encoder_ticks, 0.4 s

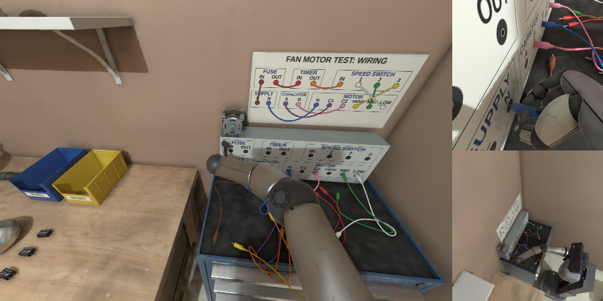R joints 102 -9 45 51 85 72 0, 671 1 1006, 70 10 -71, -11 -96 -24, 2, tips 12 29 90, 15 48 93, 5 38 53, -8 36 47. Torso joints 844. Base. Head 6 38. Camera 136 8 1530, 79 8 -61, 10 -100 0
3208,1948,2555,2628,3016,2872,2043,2,12,29,90,15,48,93,5,38,53,-8,36,47,844,0,0,2048,2113,2479

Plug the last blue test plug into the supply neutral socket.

3188,1916,2538,2578,3007,2899,2013,0,16,42,83,18,34,83,5,38,52,-8,36,47,844,0,0,2048,2112,2479
